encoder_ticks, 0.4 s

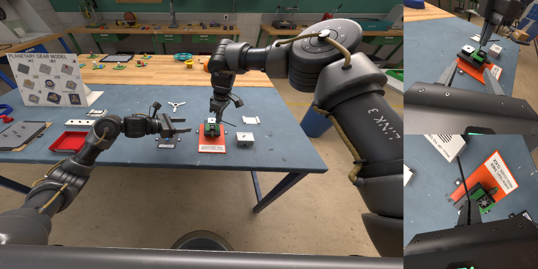R joints 109 -1 -119 65 -71 30 97, 614 -66 97, 0 0 -100, -86 51 0, 3. L joints 40 34 -31 111 -54 -11 -117, 574 88 101, 44 -83 -34, -89 -46 0, 60. Torso joints 727. Base. Head 1 48. Camera 129 2 522, 68 2 -74, 3 -100 0
3292,2035,693,2790,1241,2386,3150,3,2503,2435,1698,3306,1431,1918,722,60,727,0,0,2048,2065,2589

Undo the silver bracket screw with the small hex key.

3296,2031,673,2794,1261,2398,3059,0,2503,2435,1698,3306,1431,1919,722,60,727,0,0,2048,2065,2588
